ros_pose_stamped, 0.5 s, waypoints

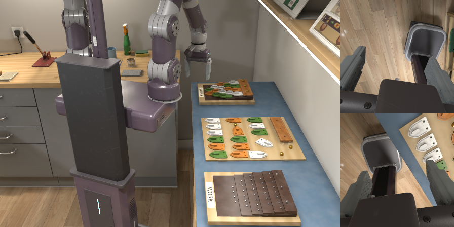R 355 -221 239, 0 0 -100, 0 -100 0, 86. L 365 379 262, 0 0 -100, 0 -100 0, 94. Base. Camera -1066 -698 849, 81 35 -47, 39 -92 -3
right_pose: {position: {x: 0.3548, y: -0.2209, z: 0.2388}, orientation: {x: 1.000, y: 0.001, z: -0.001, w: 0.000}}
right_gripper: {position: 0.0858}
left_pose: {position: {x: 0.3650, y: 0.3792, z: 0.2622}, orientation: {x: 1.000, y: 0.000, z: 0.001, w: 0.001}}
left_gripper: {position: 0.0940}
base: {forward: 0.0000, left: 0.0000, turn_left: 0.000}

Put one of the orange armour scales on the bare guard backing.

right_pose: {position: {x: 0.3808, y: -0.3095, z: 0.1602}, orientation: {x: 0.962, y: -0.274, z: -0.002, w: 0.001}}
right_gripper: {position: 0.0620}
left_pose: {position: {x: 0.3656, y: 0.3785, z: 0.2621}, orientation: {x: 1.000, y: 0.000, z: 0.001, w: 0.001}}
base: {forward: 0.0001, left: 0.0000, turn_left: 0.001}
